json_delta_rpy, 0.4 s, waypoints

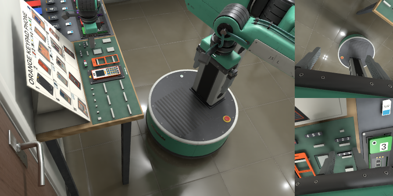R 509 -290 22, 0 -2 -100, -34 -94 1, 42. L 398 269 252, 0 0 -100, 0 -100 0, 110. Base. Camera 928 568 893, -40 -43 -81, -79 61 7

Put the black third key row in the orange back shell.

{"right": {"position": {"x": 0.4, "y": -0.9, "z": -6.4}, "rotation": {"roll": 0.0, "pitch": -0.1, "yaw": 0.0}}, "left": {"position": {"x": 0.2, "y": 0.0, "z": -0.1}}}
